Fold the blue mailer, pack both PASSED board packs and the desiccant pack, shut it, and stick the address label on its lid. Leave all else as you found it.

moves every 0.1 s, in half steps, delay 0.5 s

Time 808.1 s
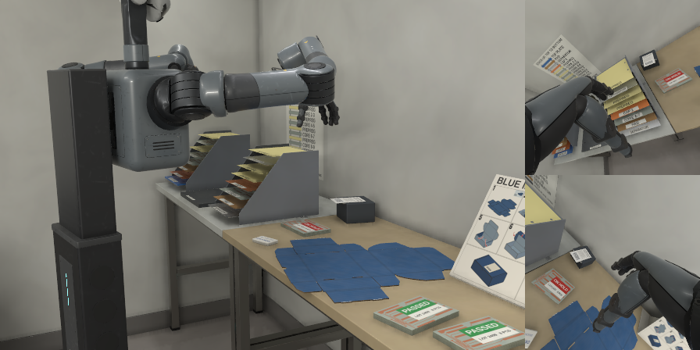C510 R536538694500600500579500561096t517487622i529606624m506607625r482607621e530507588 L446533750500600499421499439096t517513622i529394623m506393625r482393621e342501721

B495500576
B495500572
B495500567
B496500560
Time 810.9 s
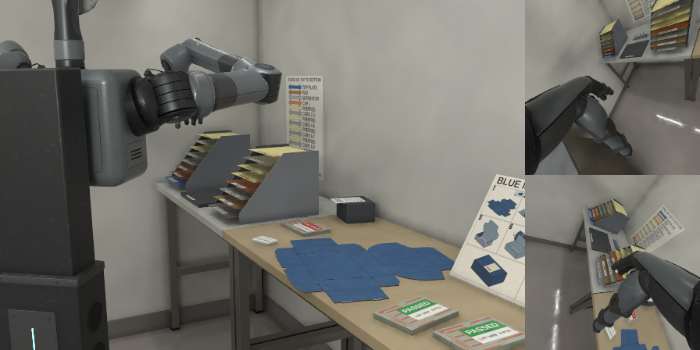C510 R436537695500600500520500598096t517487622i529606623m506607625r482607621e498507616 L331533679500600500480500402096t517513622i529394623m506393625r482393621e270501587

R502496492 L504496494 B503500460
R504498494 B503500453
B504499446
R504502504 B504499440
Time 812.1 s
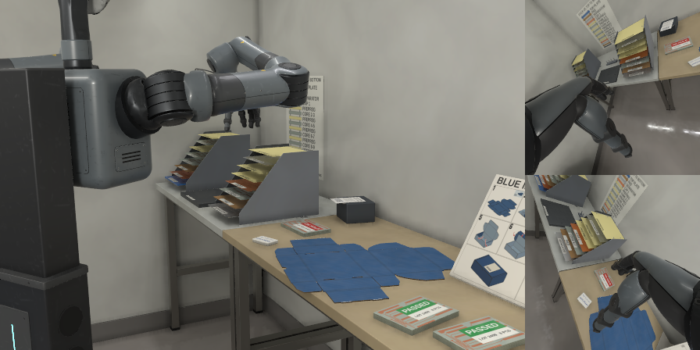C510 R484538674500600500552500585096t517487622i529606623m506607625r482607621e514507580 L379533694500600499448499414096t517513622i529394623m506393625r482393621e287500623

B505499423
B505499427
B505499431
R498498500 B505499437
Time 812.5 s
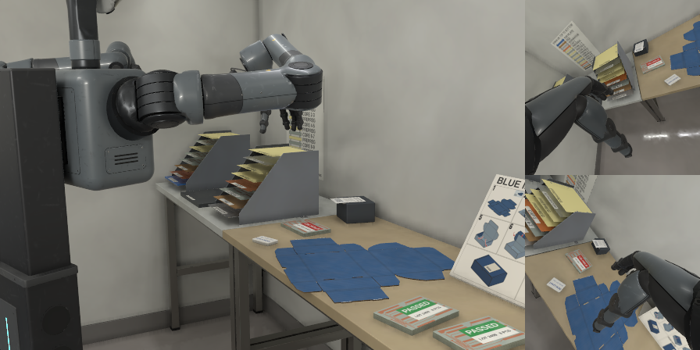C510 R512538650500600500571500570096t517487622i529606623m506607625r482607621e519507552 L416533696500600499429499429096t517513622i529394623m506393625r482393621e309500649

B504499444
B503499451
B502499459
B502499467
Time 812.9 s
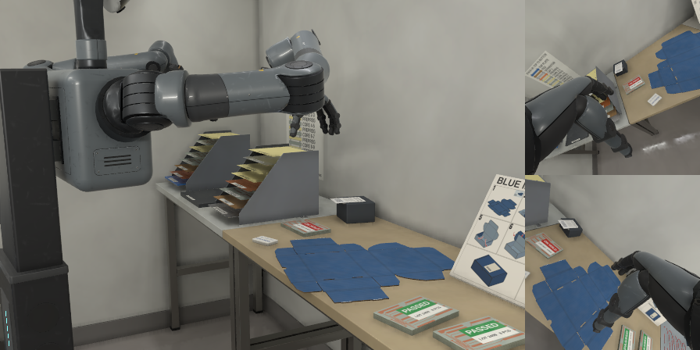C510 R533538622500600500585500552096t517487622i529606623m506607625r482607621e517507524 L450533688500600499415499448096t517513622i529394623m506393625r482393621e336500667

R498498502 L496500502 B502499476
B501499485
R500500504 L496500504
R498500504 L496500502
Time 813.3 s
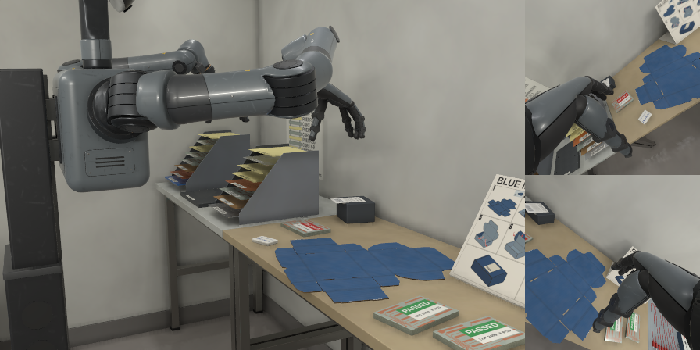C510 R544538599500600500593500537096t517487622i529606623m506607625r482607621e511507504 L473533678499600500407499462096t517513622i529394623m506393625r482393621e358500677

hold
hold
hold
hold
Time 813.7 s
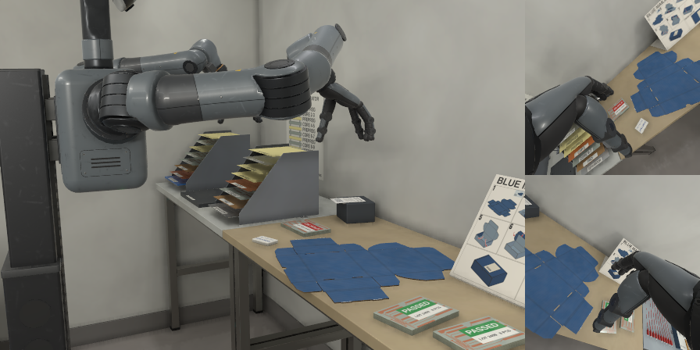C510 R547538590500600500595500531096t517487622i529606623m506607625r482607621e508507496 L481533673499600500405499468096t517513622i529394623m506393625r482393621e368500680

L500500502 B500500500
L497502514500498498500
L492508536502496496500
L487516557504494496500e482536499
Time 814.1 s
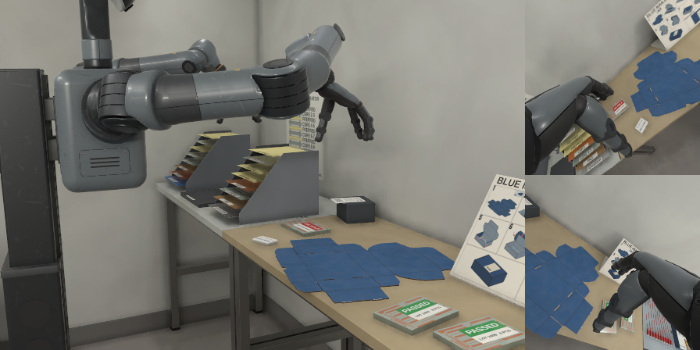C510 R547538590500600500595500531096t517487622i529606623m506607625r482607621e507507496 L480533674500600499405500468096t517513622i529394623m506393625r482393621e368501680

L482526575506492494500e482556499
L480540585506492494500e478566497
Re500496500 L477560591506494494500e478576493
L478582587506496496500e485592489
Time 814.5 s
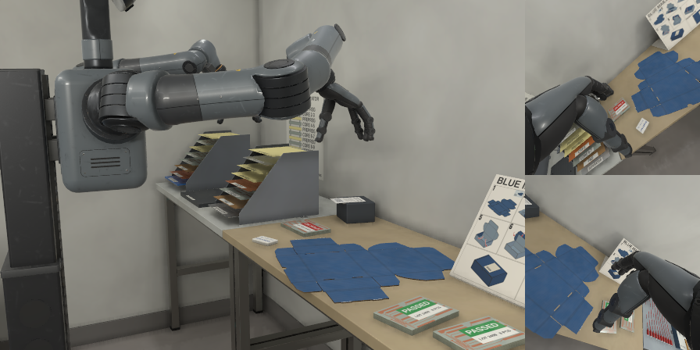C510 R547538590500600500595500531096t517487622i529606623m506607625r482607621e507507496 L480534676501600500405501468096t517513622i529394623m506393625r482393621e368501680

L482600571506498498500e495602486
L494618548506502500500e505608480
L511630523504508504500e519612477
L528634493504514504500e535608474
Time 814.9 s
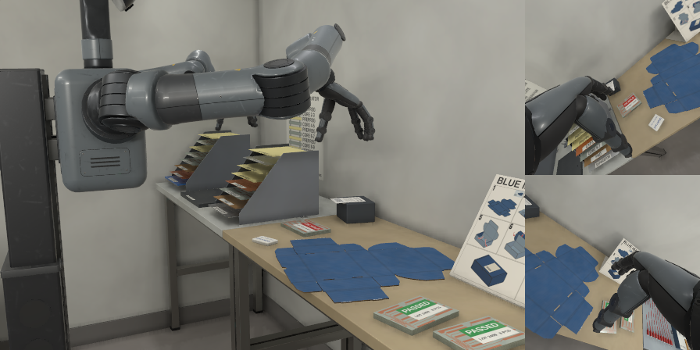C510 R547538590500600500595500531096t517487622i529606623m506607625r482607621e507506496 L477539690504600503407505463096t517513622i529394623m506393625r482393621e363512679

L544630464506520504500e544602470
L555616443506524504500e550590468
L562602427506526504500e554578467
L562580423506524502500e550562468
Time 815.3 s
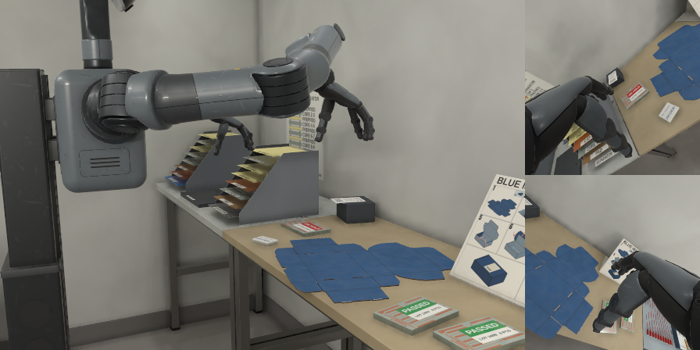C510 R547538591500600500595500531096t517487622i529606623m506607625r482607621e507506496 L474564707505600507407508463096t517513622i529394623m506393625r482393621e362533676

L556560427506522500500e543550474
L541538442506518500500e533534480
L526524461504512500500e521522485
L513510483500506498500
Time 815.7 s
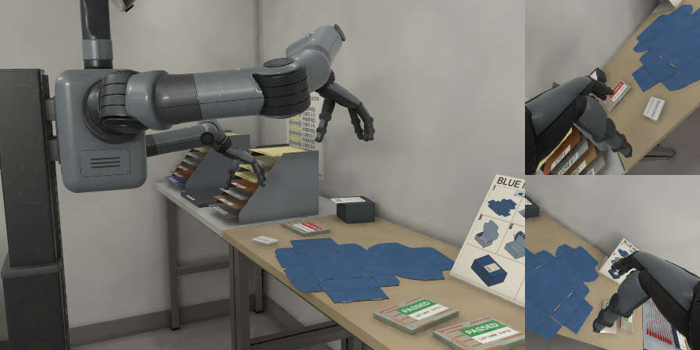C510 R547538590500600500595500531096t517487622i529606623m506607625r482607621e507506496 L484591698503599510403505478096t517513622i529394623m506393625r482393621e371555670

hold
hold
L498498500500500500500
hold
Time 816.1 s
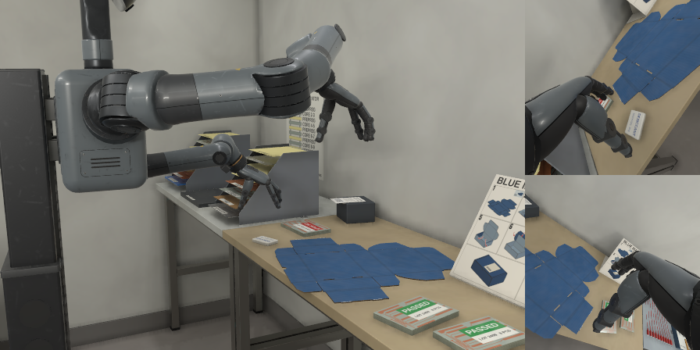C510 R547538590500600500595500531096t517487622i529606623m506607625r482607621e507506496 L495602685504599514400505493096t517513622i529394623m506393625r482393621e381566664

R498502500
R494506506504500502500
R487512515512500509500
R477520525519500515500
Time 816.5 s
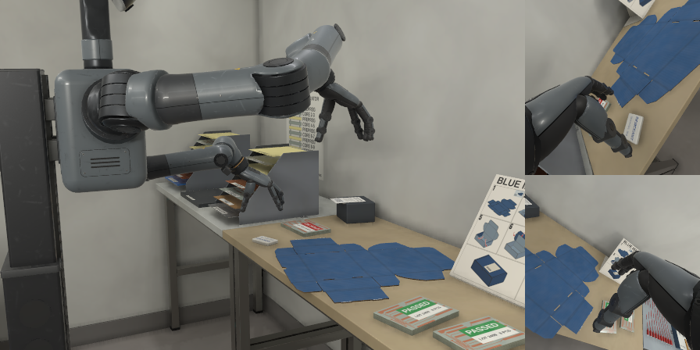C510 R547538590500600500595500531096t517487622i529606623m506607625r482607621e507506496 L496603683505599514400505495096t517513622i529394623m506393625r482393621e382568663

R466528534527502519500e500526494
R454532544535504526500e499528488
R443532549540506534500e497536486
R433530553546510544500e495544486
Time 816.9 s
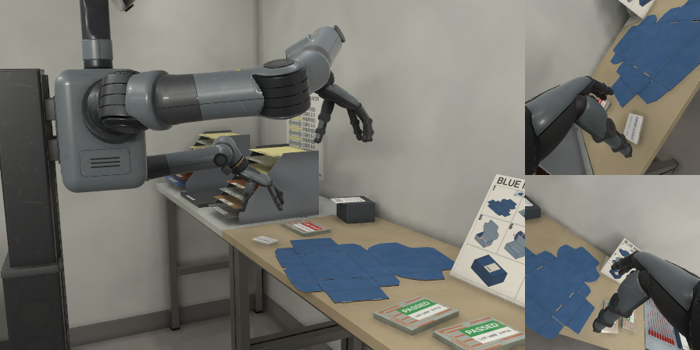C510 R546539591499600501595500531096t517487622i529606623m506607625r482607621e507507496 L496603683505599514400505495096t517513622i529394623m506393625r482393621e382568663

R427520556551514553500e493546484
R423510556557520563500e489552479
R423496552560526573500e485558477
R430480545562530583500e481562477
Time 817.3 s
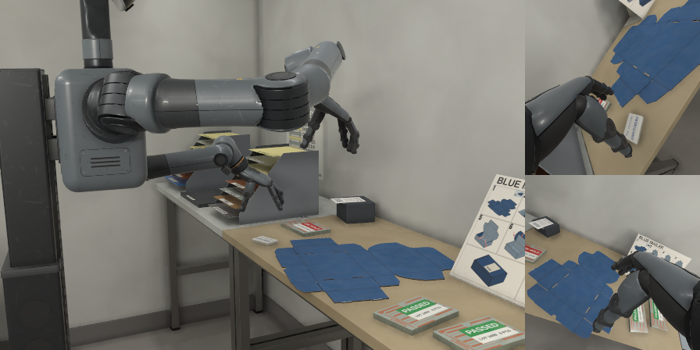C510 R537545601482595524595510531096t517487622i529606623m506607625r482607621e507512495 L496603683505599514400505495096t517513622i529394623m506393625r482393621e382567663

R444468535561536595500e477564475
R465456524561540607500e473564475
R487446515562544613500e469566478
R509442510562544617500e469570488
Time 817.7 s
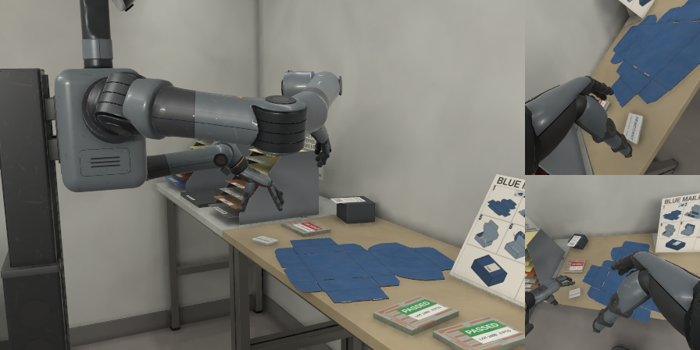C510 R520548614454564561588537528096t517487622i529606623m506607625r482607621e506522492 L496603683505599514400505495096t517513622i529394623m506393625r482393621e382567663

R530444499564542621500
R549454486564542627500
R566476469564542629500
R572504452566542629500e454566502
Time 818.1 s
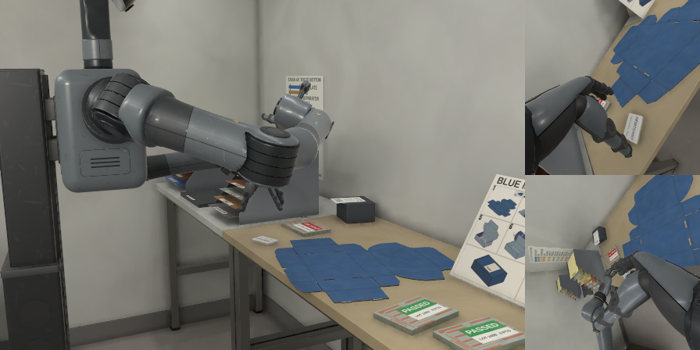C510 R510537623456491589553577534096t517487622i529606623m506607625r482607621e501535487 L496603683505599514400505495096t517513622i529394623m506393625r482393621e382567663

R577534438566542631500e448566503
R572562429568542630500e446562503
R560588427566544623500e446558503
R542606424564546615500e444554505
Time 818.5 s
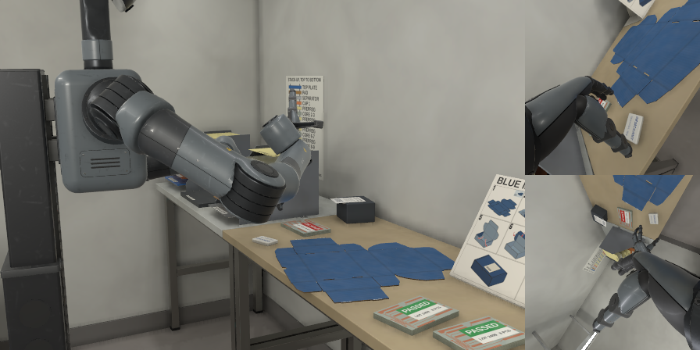C510 R520525621522437575494575565096t517487622i529606623m506607625r482607621e494549485 L496603683505599514400505495096t517513622i529394623m506393625r482393621e382568664

R524620423563550611500e442550505
R502624426557552603500e444542505
R483626429551554595500e444538505
R467620434548556586500e446534505
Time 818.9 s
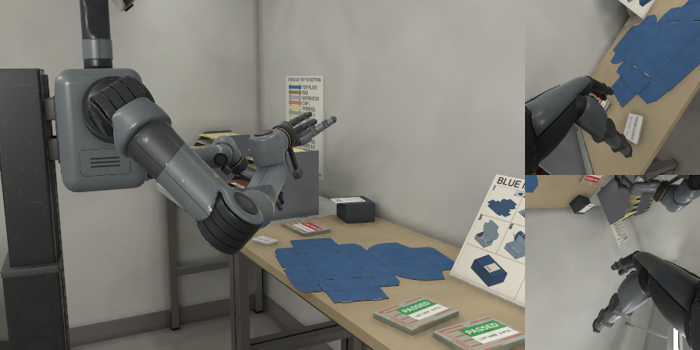C510 R538535606591470529474513596096t517487622i529606623m506607625r482607621e484562486 L496603683505599514400505495096t517513622i529394623m506393625r482393621e382567663

R457610442540556578500e450530506
R449600447533554570500e454524508
R444584455527548559500e458520506
R442572461521546551500e462518504
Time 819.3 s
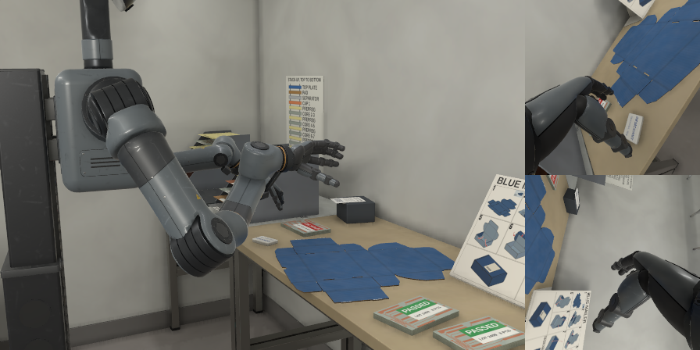C510 R542564588590543495522464591096t517487622i529606623m506607625r482607621e472573486 L496603683505599514400505495096t517513622i529394623m506393625r482393621e382567663

R448558467516540543500e468514506
R453546474510532535500e474510507 L500500500
R463534480507526526500e480508505
R473522485505520520500e486506503
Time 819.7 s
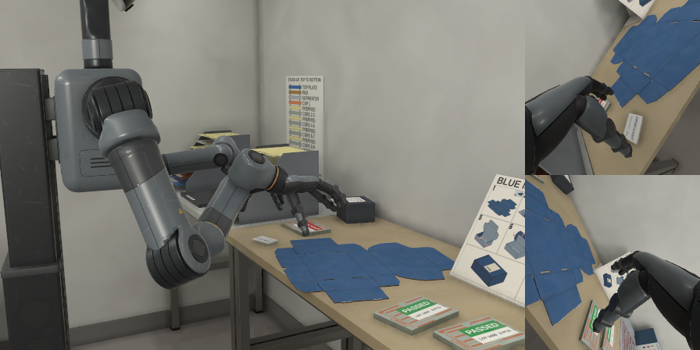C510 R530588575549586486573469560096t517487622i529606623m506607625r482607621e461579487 L496603683505599514400505495096t517513622i529394623m506393625r482393621e382567663

R482512491501512512500e492502504
R492504496500504504500
R498502500
hold
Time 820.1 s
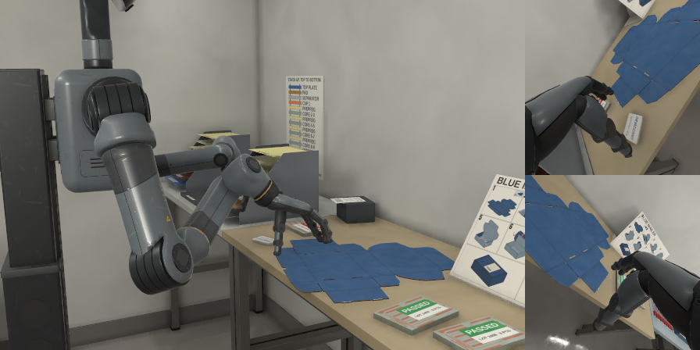C510 R518601569517598487593488534096t517487622i529606623m506607625r482607621e453582488 L496603683505599514400505495096t517513622i529394623m506393625r482393621e382568663

hold
hold
Lt509495502i500496498m500499500
Lt540471501i502485493m500489498r500496499
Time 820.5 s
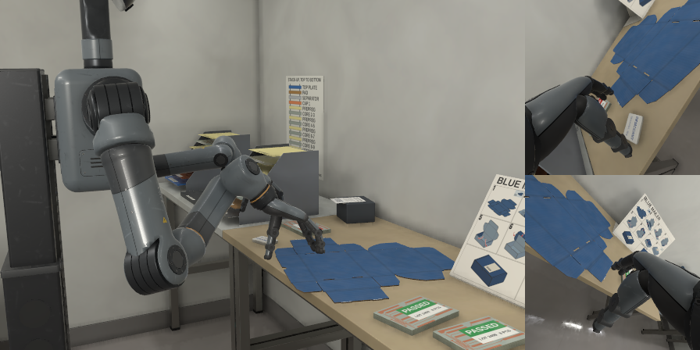C510 R515603567509599488596495527096t517487622i529606623m506607625r482607621e451583488 L496603683505599514400505495096t517513622i529394623m506393625r482393621e382567663

Lt559440486i503476486m500477494r499485494
Lt549416466i503470479m500463483r498477488
Lt508412453i503474477m500467480r497474484
Lt484439464i502485485m500482487
Lt484472483m500493493r499489491
Lt489492497i500500499m500501501
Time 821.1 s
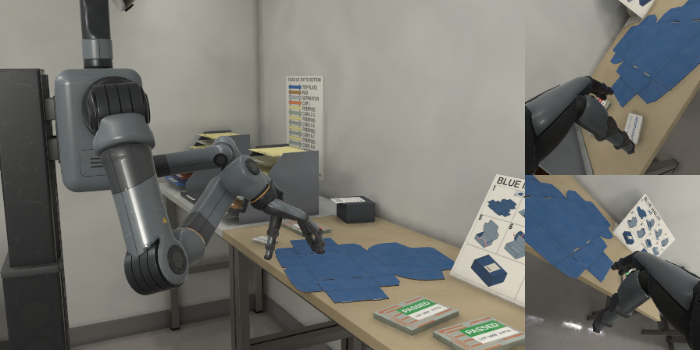C510 R515603567509599488596495527096t517487622i529606623m506607625r482607621e451583488 L496603683505599514400505495096t522510623i529393623m506392625r482393621e382567663

Lt493503507i499505504m500535519r501513509
Lt488511514i498517513m500588510r506563518
Lt481517516i498520514m500603467r509598487
Lt479516512i498519511m500570444r506583448
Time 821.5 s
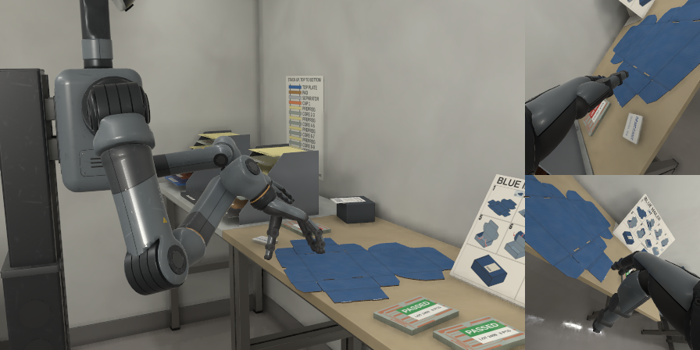C510 R515603567509599488596495527096t517487622i529606623m506607625r482607621e451583488 L496603683505599514400505495035t573408579i533361601m506352606r479364606e382567663

Lt483510504i499511505m500525455
Lt490506501i500505501m500503483
Lt496504501i500500499m500500493
Lt499502500i500498498m500499494r500499495
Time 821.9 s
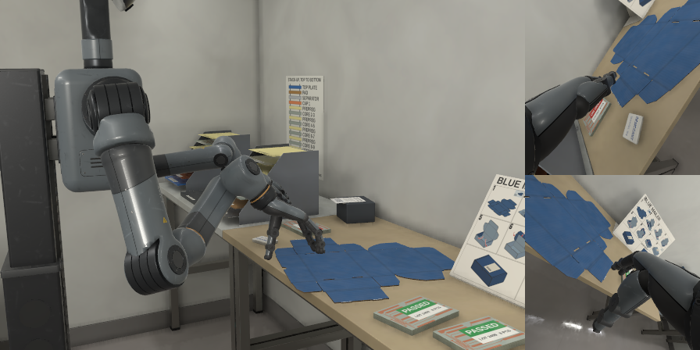C510 R515603567509599488596495527096t517487622i529606623m506607625r482607621e451583488 L496603683505599514400505495009t559405583i532369609m506389624r481381615e382567663

Rt509505502i500504498m500501500 Lt499501501i500497498r500499496
Rt540529501i502515493m500511498r500505499 Li500496497
Rt559560486i503524486m500522494r499515494 Li500496497
Rt549584466i503530479m500534486r498523488 Li500496497r500500499
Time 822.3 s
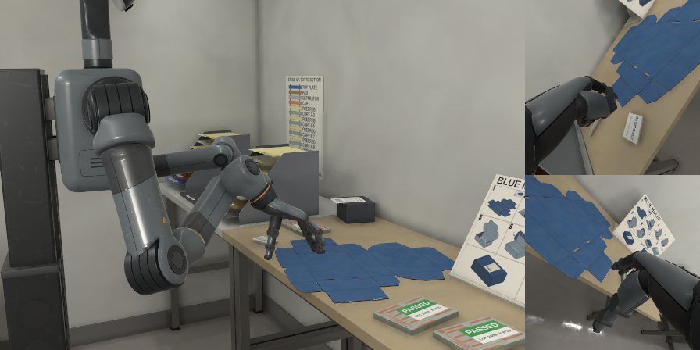C510 R515603567509599488596495527096t517487622i529606623m506607625r482607621e451583488 L496603683505599514400505495000t537420593i529392623m506460570r487464565e382567663

Rt508588453i503526477m500529485r497526484 Li500496497
Rt485561464i502515485m500519487 Li500496497
Rt484528483m500510491 Li500496497
Rt488508497i500500499m500502498 Li500496497
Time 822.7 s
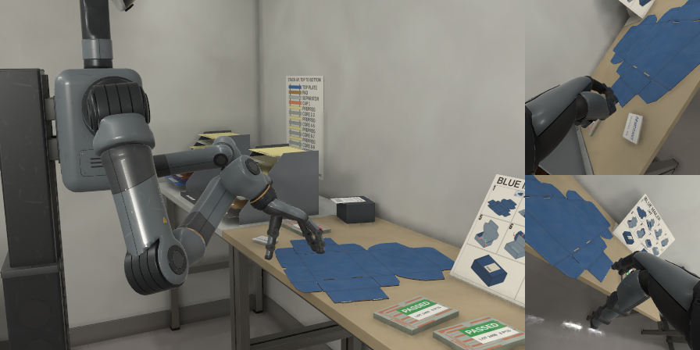C510 R515603567509599488596495527096t530494624i529609622m506610624r482608621e451583488 L496603683505599514400505495000t536423595i529394623m506459564r487463560e382567663

Rt493497507i499495505m500467518r501487509 Li500496497
Rt488489514i498483513m500413511r506438516 Li500496497
Rt481483516i498480514m500397469r508404485 Li500496497
Rt477482512i498481511m500428441r506418446
